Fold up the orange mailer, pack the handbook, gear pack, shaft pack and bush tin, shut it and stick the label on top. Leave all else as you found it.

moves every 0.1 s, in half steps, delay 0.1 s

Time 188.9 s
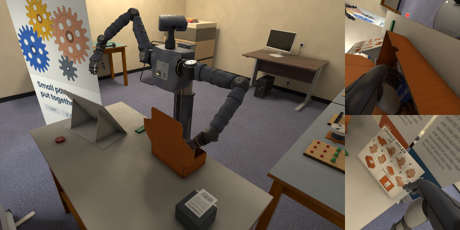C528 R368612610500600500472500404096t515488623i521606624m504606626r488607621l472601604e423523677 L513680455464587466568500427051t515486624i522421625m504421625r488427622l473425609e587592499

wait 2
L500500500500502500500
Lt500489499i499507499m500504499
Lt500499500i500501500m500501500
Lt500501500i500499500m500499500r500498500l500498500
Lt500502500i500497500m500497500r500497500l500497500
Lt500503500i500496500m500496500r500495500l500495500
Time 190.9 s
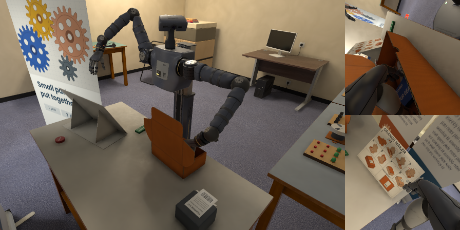C528 R368612610500600500472500404096t515488623i521606624m504606626r488607621l472601604e423523677 L513679455463587467567500426089t515505624i521402626m504402625r488401622l473401605e587592499

L500442500
L498428504
L493422507
L483430517503498498500
L467446533506496495500
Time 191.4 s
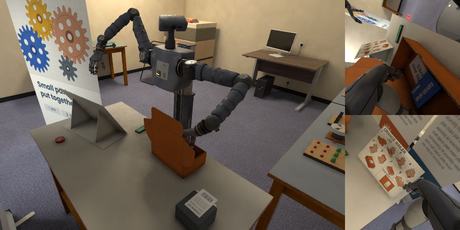C528 R368612610500600500472500404096t515488623i521606624m504606626r488607621l472601604e423523677 L512662456464587466567500426089t515505624i521402626m504402625r488401622l473401605e593590505

R500500500 L451464552507496493500
L437478567510496490500
L429488576512496489500
L427492580512494489500
L428494581512494489500
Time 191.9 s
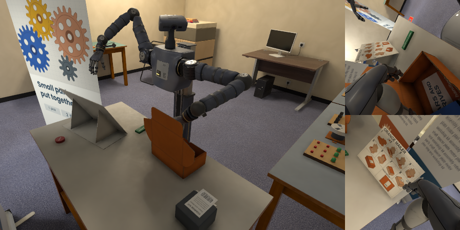C528 R368612610500600500472500404096t515488623i521606624m504606626r488607621l472601604e423522677 L498655473473592473570500429089t515505624i521402626m504402625r488401622l473401605e592589505

L431498582513494488500
L431502582515494489500
L432504583515494489500
L435508584513494488500
L438512584512492489500e432514450
